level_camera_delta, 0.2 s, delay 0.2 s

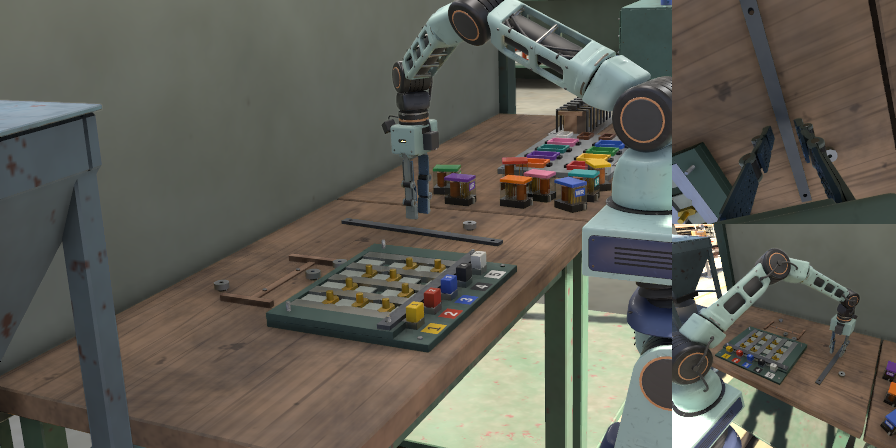R 138 599 2118, 0 100 -1, 59 0 81, 36. Base. Camera 1539, -2 28 96, 100 6 0

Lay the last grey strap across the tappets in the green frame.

R499512500501500500500
